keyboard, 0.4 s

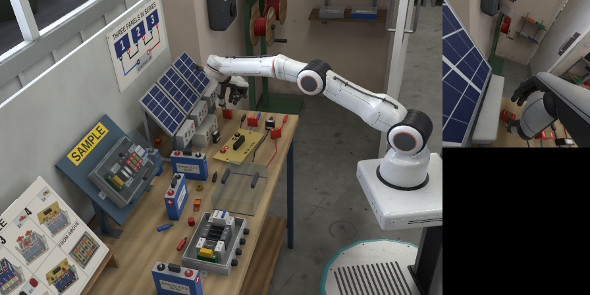R -61 1026 1770, -14 98 10, 61 1 79, 47, tips 21 32 176, 34 100 178, 9 101 178, -14 57 94, -30 56 85. Base. Camera 1102, -5 58 81, 100 9 0

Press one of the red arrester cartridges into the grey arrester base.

> a1 f1 s1
